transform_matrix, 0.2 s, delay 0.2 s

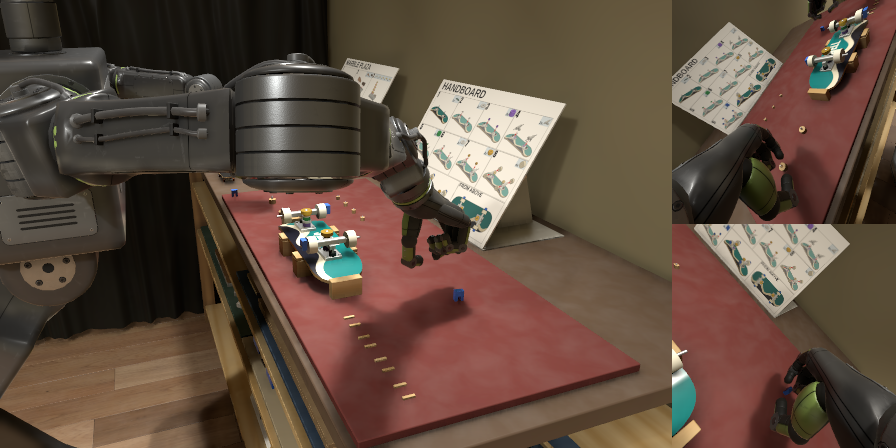R 516 -190 68, -1 0 -100, 96 28 -1, 12, tips 17 28 107, 17 66 108, 7 44 74, -10 40 66, -22 39 59. L 357 325 72, 0 -1 -100, -85 53 0, 12, tips 17 -28 107, 17 -66 108, 6 -44 74, -10 -40 66, -22 -39 60. Base. Camera 136 -851 425, 31 88 -36, 94 -34 -1
right matrix: -0.285 0.959 -0.008 0.516 0.959 0.285 0.004 -0.190 0.006 -0.007 -1.000 0.068; gripper: 0.012; thumb: 0.017 0.028 0.107; index: 0.017 0.066 0.108; middle: 0.007 0.044 0.074; ring: -0.010 0.040 0.066; little: -0.022 0.039 0.059
left matrix: -0.530 -0.848 -0.003 0.357 -0.848 0.530 -0.006 0.325 0.007 0.000 -1.000 0.072; gripper: 0.012; thumb: 0.017 -0.028 0.107; index: 0.017 -0.066 0.108; middle: 0.006 -0.044 0.074; ring: -0.010 -0.040 0.066; little: -0.022 -0.039 0.060
base: 0.000 0.000 0.000

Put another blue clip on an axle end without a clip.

right matrix: -0.054 0.999 -0.006 0.550 0.999 0.054 0.005 -0.215 0.005 -0.005 -1.000 0.049; thumb: 0.017 0.027 0.107; index: 0.018 0.066 0.108; middle: 0.007 0.044 0.075; ring: -0.010 0.041 0.065; little: -0.021 0.039 0.059
left matrix: -0.297 -0.955 -0.004 0.327 -0.955 0.297 -0.005 0.405 0.006 0.003 -1.000 0.058; index: 0.018 -0.065 0.108; ring: -0.010 -0.041 0.065; little: -0.021 -0.039 0.060
